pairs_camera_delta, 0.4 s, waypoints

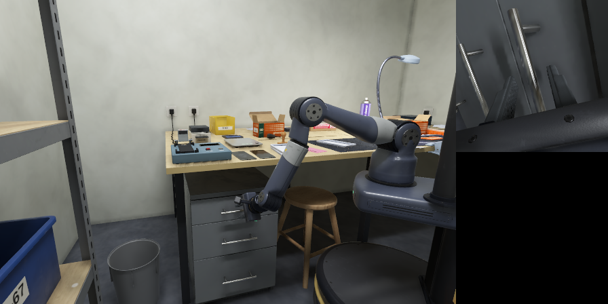R 50 261 1012, -45 39 80, -16 -92 35, 40. Camera 505, -1 -98 -22

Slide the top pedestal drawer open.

position x=+0 y=+1 z=+2 rotation rx=+0.0 ry=+0.5 rz=+0.1 grip=-40
